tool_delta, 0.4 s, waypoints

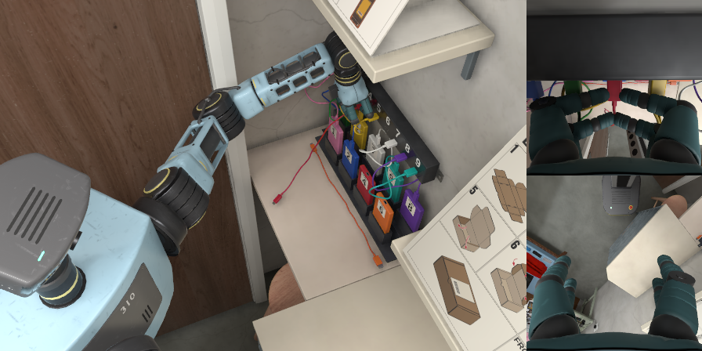R -134 675 120, 0 100 0, 49 0 87, 112, tips 19 -66 131, 19 66 131, -19 66 131, -19 -66 131. L 166 955 897, 19 98 8, 33 1 -94, 9, tips 19 13 107, 19 -13 107, -19 -6 109, -19 5 108. Base. Camera 1240, -5 80 60, 100 6 0

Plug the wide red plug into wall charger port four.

R499503500500500500500 L512500504500501500491t500489492i500517485m500518482r500482482 B500500500
